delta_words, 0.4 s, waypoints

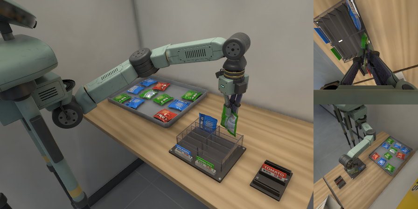R 219 451 620, 0 100 0, 93 0 37, 6. Base. Camera 1438, -7 53 85, 99 12 0

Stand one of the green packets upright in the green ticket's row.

R right 0 cw 47 open 2 B500500500
